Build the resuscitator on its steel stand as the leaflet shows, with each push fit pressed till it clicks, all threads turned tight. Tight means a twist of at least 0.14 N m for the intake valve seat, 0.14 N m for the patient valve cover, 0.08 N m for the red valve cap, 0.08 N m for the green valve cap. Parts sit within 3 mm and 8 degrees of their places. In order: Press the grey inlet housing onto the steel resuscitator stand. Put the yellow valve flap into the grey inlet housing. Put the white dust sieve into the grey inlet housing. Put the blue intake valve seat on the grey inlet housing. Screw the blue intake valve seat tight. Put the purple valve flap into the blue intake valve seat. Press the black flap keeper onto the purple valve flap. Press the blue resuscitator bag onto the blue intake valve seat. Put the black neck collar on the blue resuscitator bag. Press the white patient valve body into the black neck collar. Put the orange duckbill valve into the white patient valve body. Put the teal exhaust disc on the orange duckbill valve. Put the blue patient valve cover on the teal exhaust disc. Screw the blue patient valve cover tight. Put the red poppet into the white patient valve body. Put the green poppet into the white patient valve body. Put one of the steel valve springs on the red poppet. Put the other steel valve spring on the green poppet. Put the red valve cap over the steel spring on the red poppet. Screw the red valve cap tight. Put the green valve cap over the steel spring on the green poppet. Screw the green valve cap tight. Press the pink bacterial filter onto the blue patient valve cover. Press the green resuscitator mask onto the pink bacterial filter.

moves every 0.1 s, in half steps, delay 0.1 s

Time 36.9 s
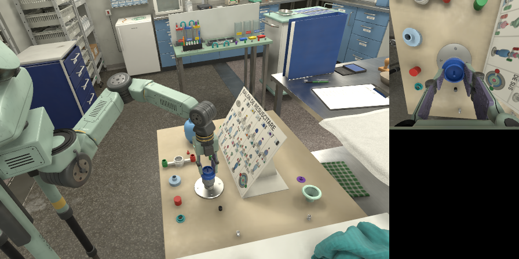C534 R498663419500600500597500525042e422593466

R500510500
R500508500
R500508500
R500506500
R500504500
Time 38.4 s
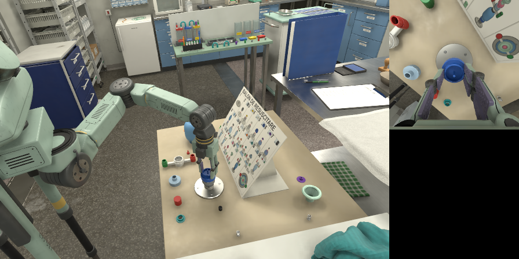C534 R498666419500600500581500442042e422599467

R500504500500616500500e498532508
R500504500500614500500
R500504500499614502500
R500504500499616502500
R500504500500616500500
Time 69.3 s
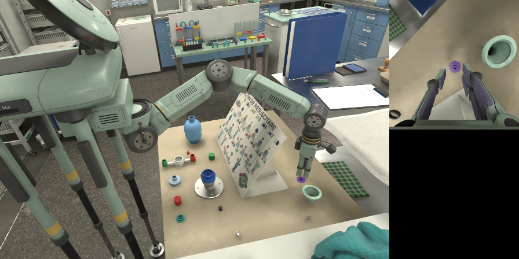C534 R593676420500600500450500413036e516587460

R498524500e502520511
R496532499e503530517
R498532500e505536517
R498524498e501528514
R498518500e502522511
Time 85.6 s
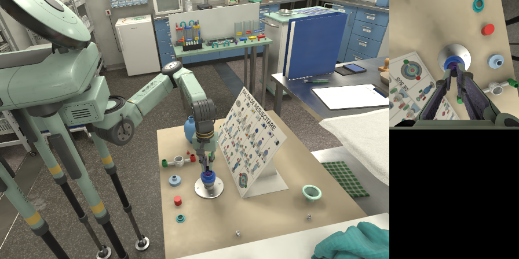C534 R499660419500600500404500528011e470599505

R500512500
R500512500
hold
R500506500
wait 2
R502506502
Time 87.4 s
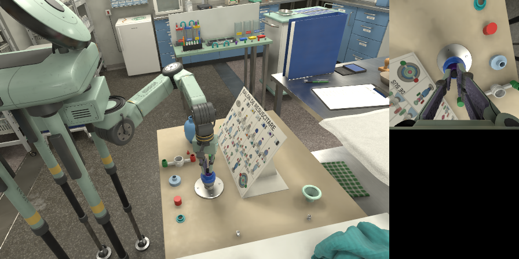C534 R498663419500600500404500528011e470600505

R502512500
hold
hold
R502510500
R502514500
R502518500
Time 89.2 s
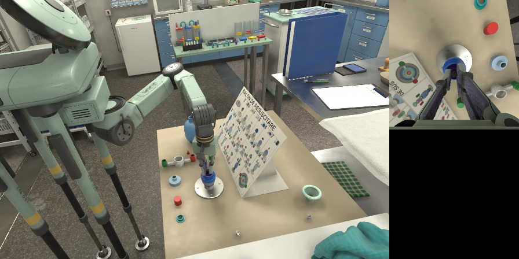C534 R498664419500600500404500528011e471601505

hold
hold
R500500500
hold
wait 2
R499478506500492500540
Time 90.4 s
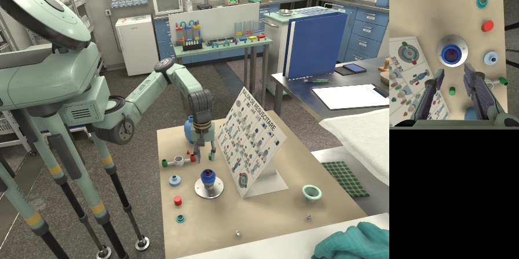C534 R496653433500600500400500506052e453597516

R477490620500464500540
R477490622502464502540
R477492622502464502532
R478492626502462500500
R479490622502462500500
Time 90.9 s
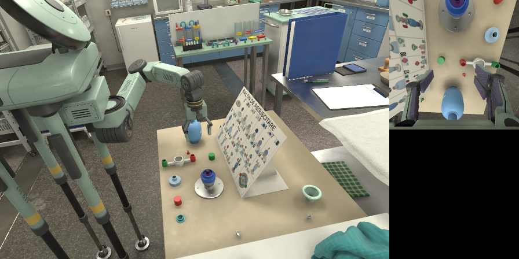C534 R490650462500600499403500475092e425600525

R477490620502464500500
R478492612500464500500
R483494599500462500500
R489496573502464500500
R491498549502466500500
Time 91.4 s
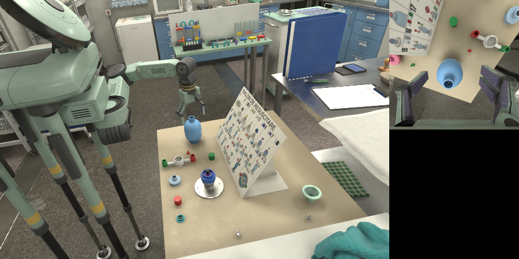C534 R484648495501600499420500440106e399603525

R496498524502480500500
hold
hold
hold
hold
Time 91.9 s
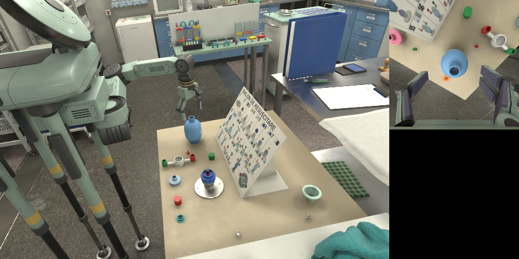C534 R484647500501600500428500431106e398602524

R500514500
R500528502
R500542502
R498552500
R498556500
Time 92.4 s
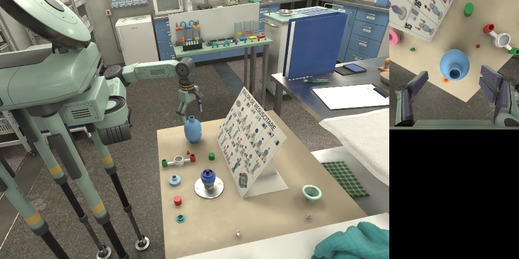C534 R484653500501600500428500431106e397605525

R500556500
R500556500
R500554500
R500548500
R500538500
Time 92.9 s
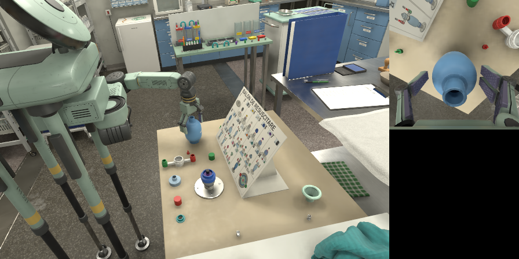C534 R483670500500600500428500431106e396614526

R500528500
R500520500
hold
R500502500
hold
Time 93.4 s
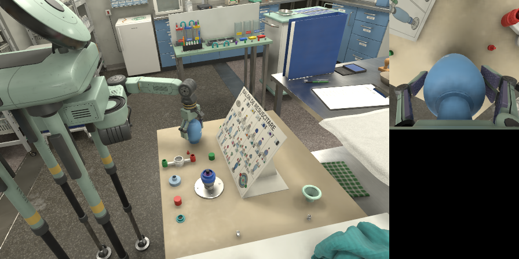C534 R483676500501600500428500431106e396616526

hold
R500500500500500500460
R500500500500500500460
R500500500500500500460
R500500500500500500461
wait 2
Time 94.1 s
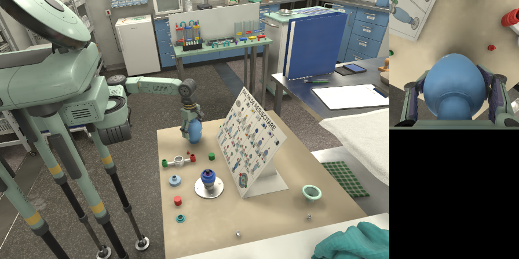C534 R483676500501600500428500431087e396616526

hold
hold
hold
hold
hold
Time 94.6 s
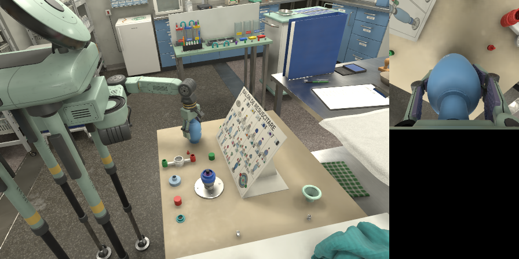C534 R483675500501600500428501431075e396616526

hold
hold
hold
hold
R502486490500494502497
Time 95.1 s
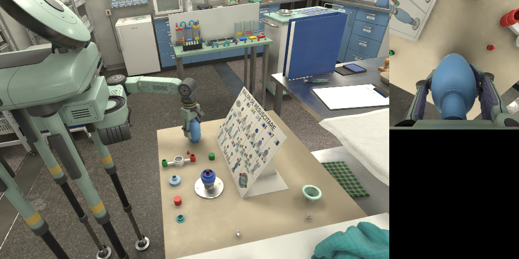C534 R483675500501600500428500431065e396615526

R504464476500490502500
R509450447500488500500
R512448417500488500500e550474505
R516450395500488500500e568468504
R518456385500486500500
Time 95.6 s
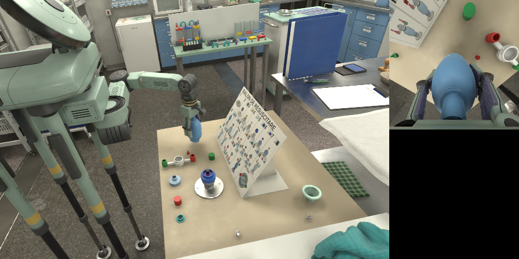C534 R485665489500600500434500425064e403610526

R519460379500486500500
R519464379498486500500
R519464379498486500500
R519464381498486500500
R517466391498488500500
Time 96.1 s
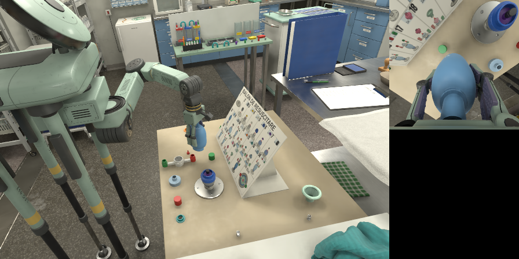C534 R490654457500600501444501417064e429597523

R515470403498488500500
R513476425498486500500e573484466
R508486453498486500500e556514481
R504494474e532516491
Re509506497
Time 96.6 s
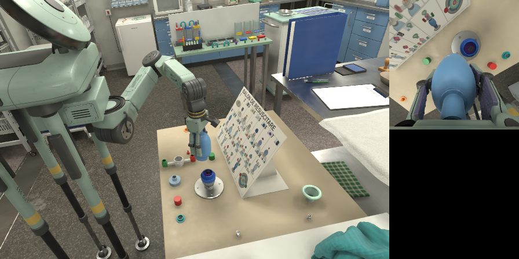C534 R493647434500600500455501411064e451589514

hold
hold
R507500485
R514500466
R518502452
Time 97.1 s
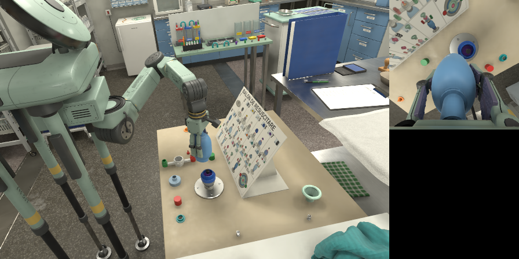C534 R494647432500600500456500410064e453590513

R520504445
R516504454e551504466
R509506469e538518480
R504512487e521524496
R501518496e514528500
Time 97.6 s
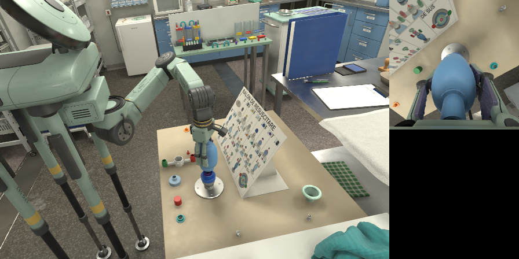C534 R498648420500600500456500410064e466589504

R500520500e508522503
R500520500e504512501
R500518500e504512501
R500514500e502508500
R500508500
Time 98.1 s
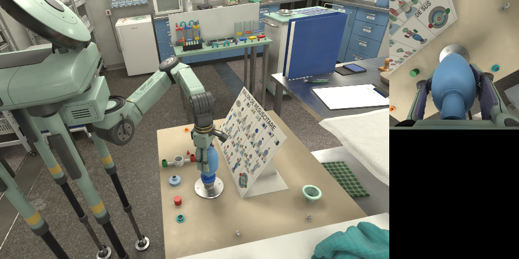C534 R498654419500600500456500410064e469594504

hold
hold
R500510500500500500531
R500512500
hold
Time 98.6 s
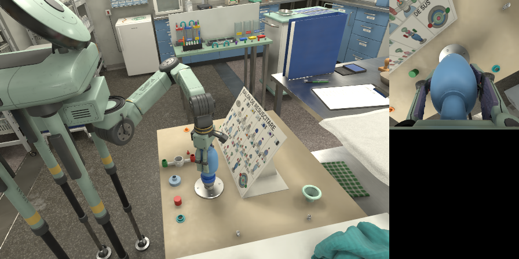C534 R498655419501600500456500410069e469594505

R500508500
hold
R500510500
R500512500
R500516502
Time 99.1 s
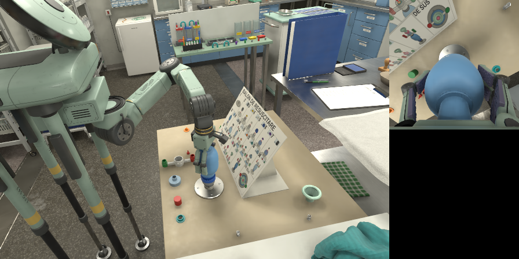C534 R498655419501600500456500410096e469595505

R500520502
R500524500
hold
hold
hold
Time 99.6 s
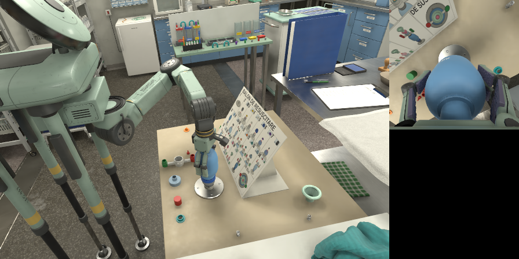C534 R499658419500600500456500410096e469596505

R498510502
R498514502
R496520501
R496524501
R496530501
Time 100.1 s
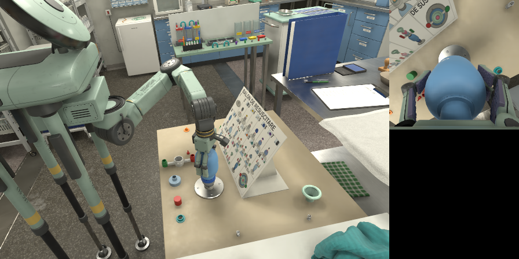C534 R499658419500600500456500410096e469596504

R495534503
R493534503
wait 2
R495528503
R495522503
R496516501
R494510501
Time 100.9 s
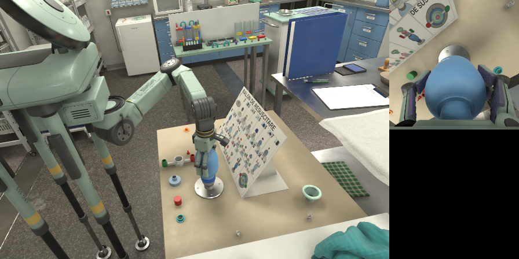C534 R499658419500600500456500410096e469596504

R496508501
hold
hold
R496484501
R496454501
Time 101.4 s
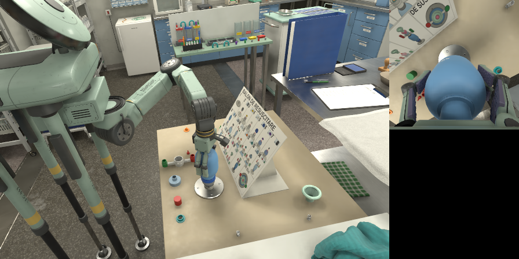C534 R499657419499600500456500410096e469595504

R498420502500500498500
R501400504
R505398519500496500500
R511406541500492500500
R521442577500486500500e454500533
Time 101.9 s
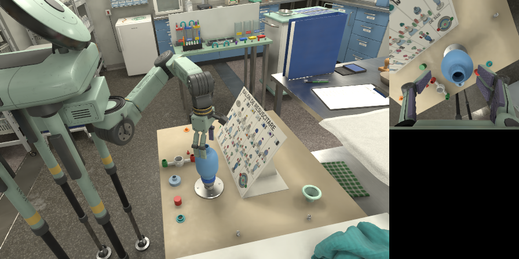C534 R499634422501600500458500409096e465587504

R528484604500482502500
R527504600500480502500
R516508572502482500500
R510506538502488500500
hold
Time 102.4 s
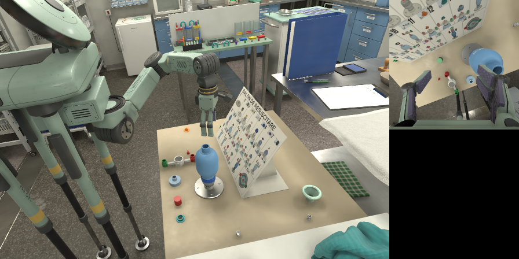C534 R505631444500600500473500404096e452590514

hold
R500500500
B501500500
B508503500
B521509500
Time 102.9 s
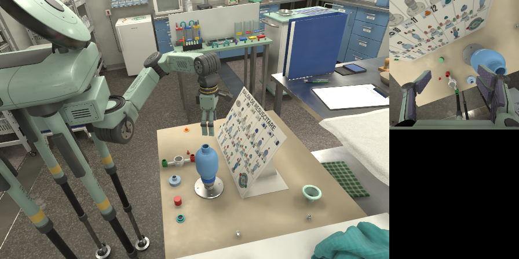C534 R506630445500600500473500404096e452590515

R502502502500500500500 B535515501
B545520501
B550522501
B550522500
B542518500
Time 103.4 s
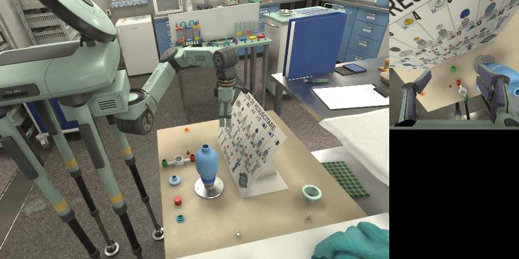C534 R525631458500600500474500404096e468590526

B532514500
B518508500
hold
hold
hold
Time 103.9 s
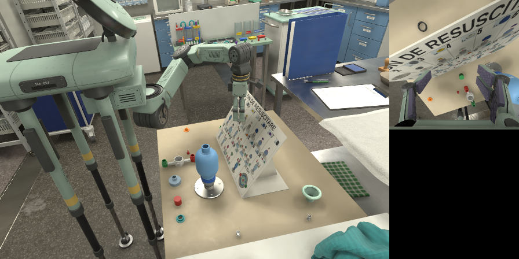C534 R536631465500600500474500404096e482590534

R502502500
hold
hold
hold
hold
R513482508500494500468
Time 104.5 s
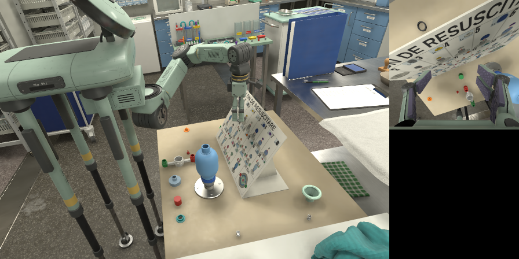C534 R536631465500600500474500404096e482590534

R525462517500490500500
R540444527500488500500
R553436536500488500500
R565434544500488500500
R576448550500488500500
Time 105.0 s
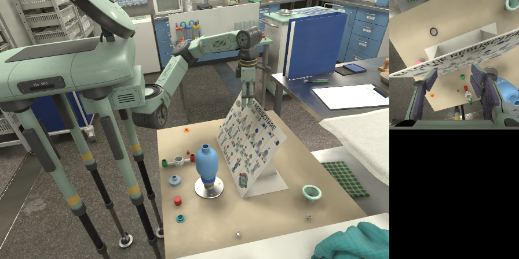C534 R546618472500600500483499401068e483585531

R585484558502486498500
R585524558502486498500
R574562552500488498500
R563586544500488498500
R556598538502488498500
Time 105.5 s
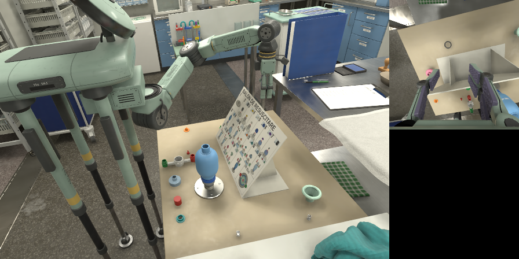C534 R568621486499600499495499400064e491586527

R551598531502488498500
R538582525500488498500
R527562519500488498500
R515534509
hold
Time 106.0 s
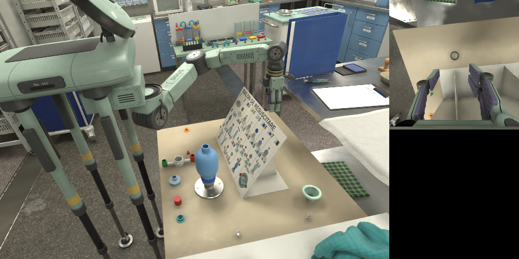C534 R578642493499600500507500400064e496596528

hold
hold
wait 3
R498500500
hold
hold
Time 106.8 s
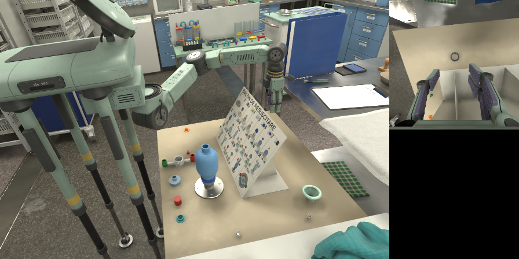C534 R578643493500600500507500400064e496597528

hold
R500506500
R505522497
R509550494e502500498
R510580490e501490496
R505600493e501490496
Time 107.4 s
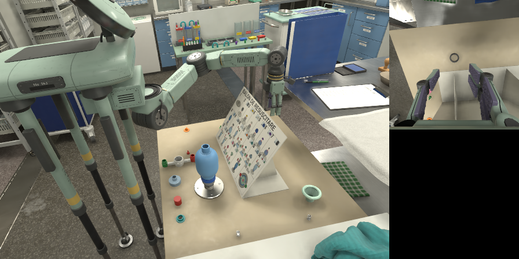C534 R579648492500600500507500400064e497598528

R500606500e501492496
R495598507e498492498
R490578510e498492500
R493548507e498494500
R497518504
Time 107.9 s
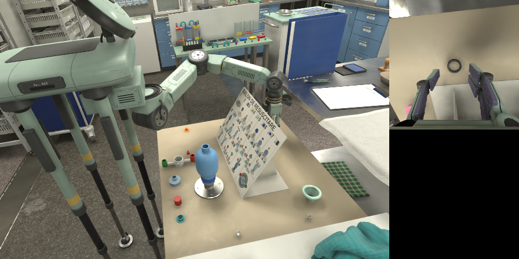C534 R579675493500600500507500400064e497595527

hold
hold
hold
hold
R500500500500506500500
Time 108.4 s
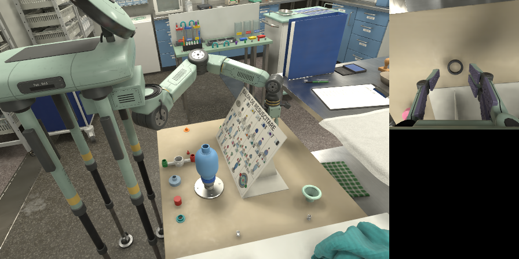C534 R579677493500600500507500400064e497595527

R500500498500520500500
R501500496500534500500
R501500496500536500500
R500500498500526500500
R500500498
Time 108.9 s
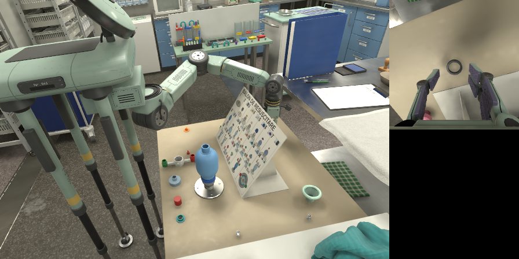C534 R579677492500600500483500401064e497596527

hold
hold
hold
Re501490496
Re502468486
Re505446474
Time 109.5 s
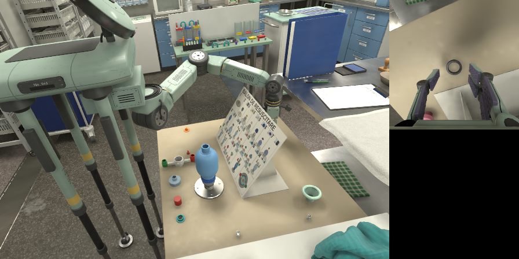C534 R579677492500600500481500402064e497596527

Re508440467
Re508444465
Re509446461
Re509450461
hold
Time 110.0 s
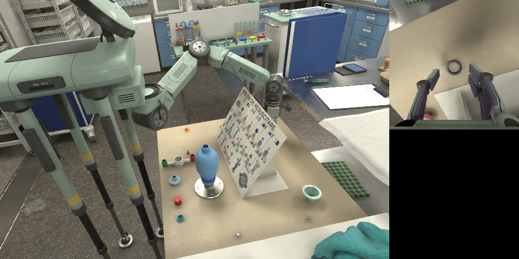C534 R579677492500600500481500402064e499581518

Re502490490
hold
hold
hold
R500512502
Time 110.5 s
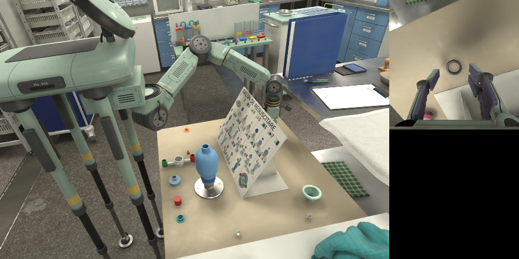C534 R579677492500600500481500402064e500577514

R500524502e504522513
R500530500e504536521
R500530500e502538523
R500524500e503532517
R500516500e500522512
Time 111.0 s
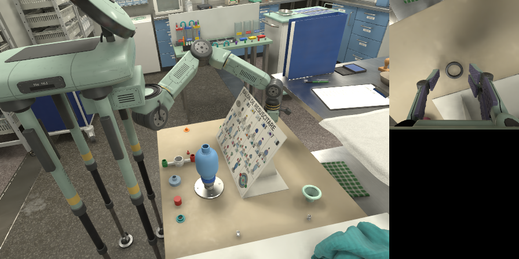C534 R579683493500600500481500402064e501585519

R500508500
hold
hold
hold
R500500500500500500473
hold
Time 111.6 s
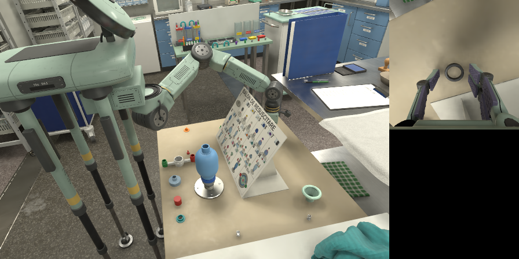C534 R579685492500600500481500402064e501586520

hold
hold
hold
hold
hold
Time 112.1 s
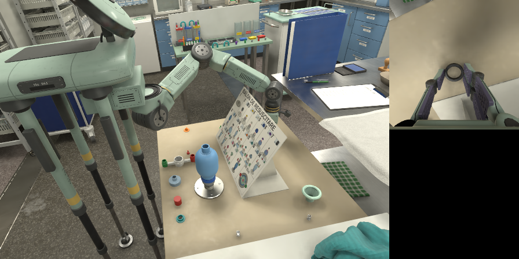C534 R579685492500600500481500402040e501586520

R500500500500500500495
hold
hold
hold
hold
R498478498500514500500e492504509
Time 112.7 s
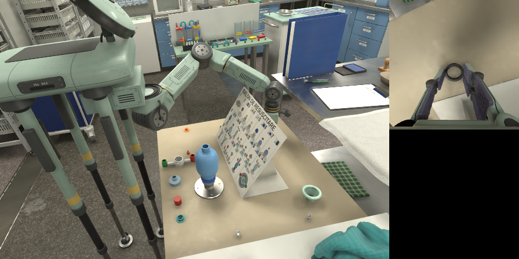C534 R579685492500600500481500402040e501586520

R497454493500528500500e485506518
R497430483500536500500e482512521
R495412471500540500500e484520522
R492400462500542502500e489522518
R491394460500544502500e498518510
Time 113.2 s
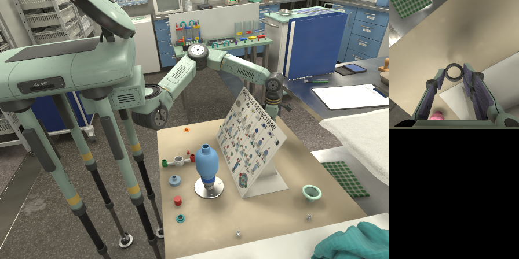C534 R578671489501600500457500410040e497589524

R490396456500544502500e505498497
R490394452500544500500e509482485
R490396443500544500500e518488481
R486404439500542502500e523488476
R485410434500542502500
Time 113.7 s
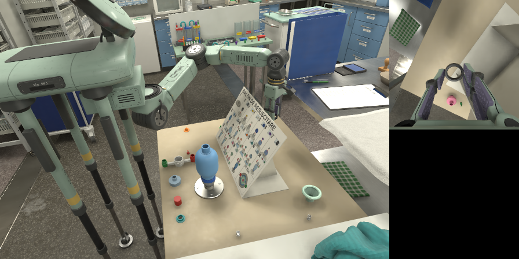C534 R575639474501600500421501438040e499587522

R485410424500544500500
R482418418500544500500
R482428418500544502500
R484446430500542502500
R489462447500540500500
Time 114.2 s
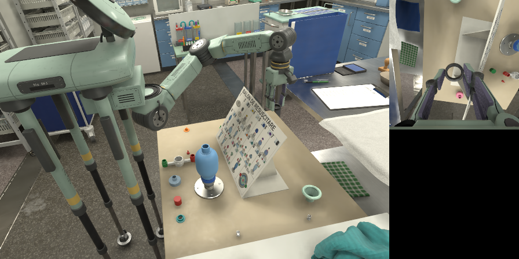C534 R570618456500600500404500472040e504580513

R493480470500526500500
hold
hold
hold
hold
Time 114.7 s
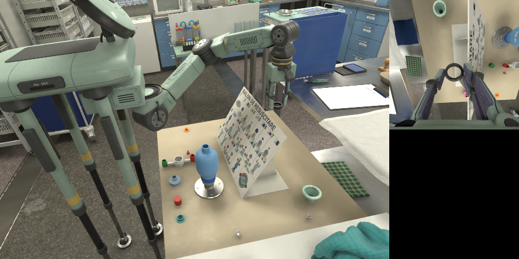C534 R569613448500600500400500491040e507579508

B499500500
B493500500
B482500500
B469500500
B458500500
B448500500
